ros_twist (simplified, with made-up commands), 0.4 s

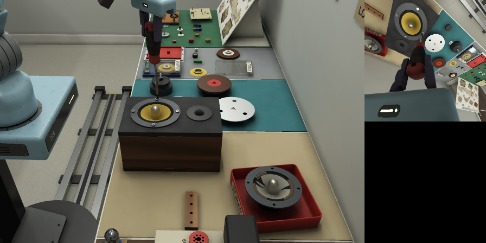R 459 -21 312, -1 -3 -100, -73 68 -2, 31. Base. Camera 570 -805 641, -3 80 -60, 100 4 -1

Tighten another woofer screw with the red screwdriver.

twist: {linear: {x: 0.024, y: 0.018, z: 0.000}, angular: {x: -0.01, y: 0.01, z: -1.87}}
gripper: {position: 0.000}
cmd_vel: {linear: {x: 0.000, y: 0.000}, angular: {z: 0.000}}
